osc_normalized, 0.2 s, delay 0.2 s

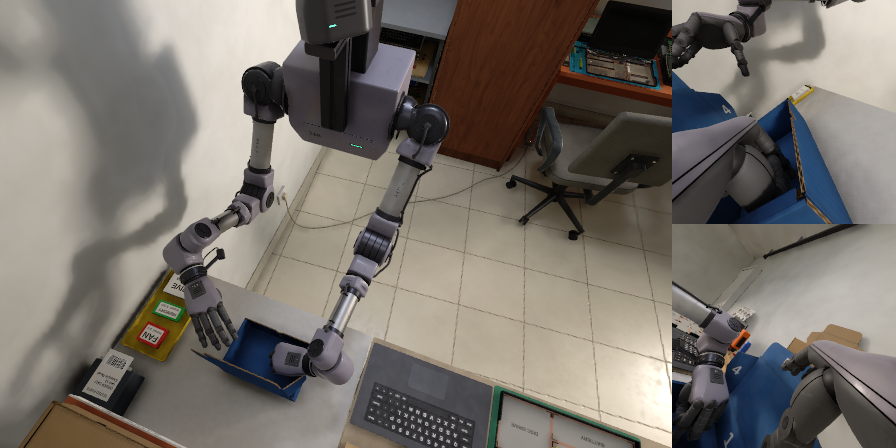R 606 -93 1033, 40 50 -77, 47 61 64, 96, tips 15 -12 123, 26 102 126, 5 106 125, -16 106 122, -39 101 104. L 590 24 835, 4 -33 -94, -10 94 -33, 0, tips 21 -45 81, 20 -46 124, 5 -44 74, -11 -40 66, -27 -37 60. Base. Camera 769 242 1921, -51 -18 -84, -35 94 1

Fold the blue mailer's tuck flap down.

[0.103, 0.064, 0.071, 0.065, -0.058, -0.072, -0.99, 0.000, 0.000, 0.000, 0.000, 0.000, 0.000, 0.000, 0.000, 0.000, 0.000, 0.000, 0.000, 0.000, 0.000, 0.000, 0.000, 0.000, 0.000, 0.000, 0.000, 0.000, 1.00, 0.000, 0.000, 0.000, 0.000, -0.015, 0.000, 0.000, 0.000, 0.000, 0.000, 0.000, 0.000, 0.000, 0.000, 0.000, 0.000, 0.000, 0.000]
